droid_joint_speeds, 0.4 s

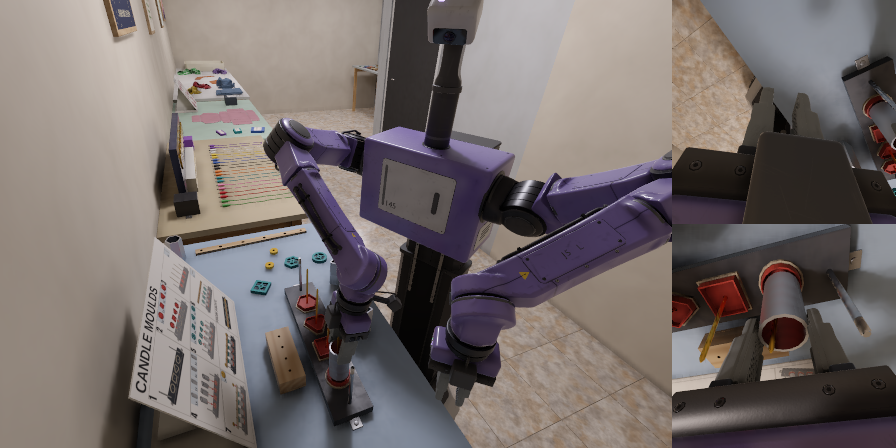R joints 112 -1 59 91 83 76 -89, 460 53 122, 15 -8 -99, 49 87 0, 45. L joints 152 45 19 119 -41 -69 81, 440 280 186, 0 0 -100, 39 -92 0, 22. Torso joints 767. Base. Camera 826 343 718, -65 -55 -52, -66 75 3

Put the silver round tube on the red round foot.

[-0.05, -0.01, -0.03, -0.01, -0.03, -0.04, 0.03, 0.59, 0.00, 0.00, 0.00, 0.00, 0.00, 0.00, 0.00, 0.77, 0.000, 0.000, 0.000, 0.000]
